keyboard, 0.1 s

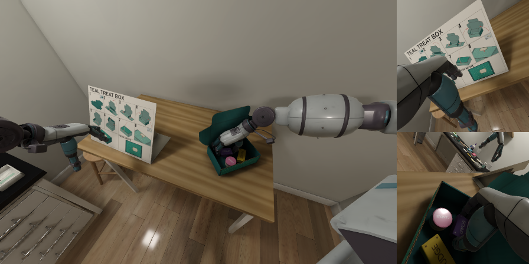R 137 555 401, -8 99 8, -99 -7 -13, 57, tips 23 14 153, 30 92 154, 6 92 155. L -422 428 308, -1 100 -1, -19 -1 -98, 119, tips 21 14 152, 29 -128 154, 6 -131 154. Base. Head -24 46. Camera 586, 0 72 69, 100 0 0

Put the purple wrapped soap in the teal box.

R> f1 x15
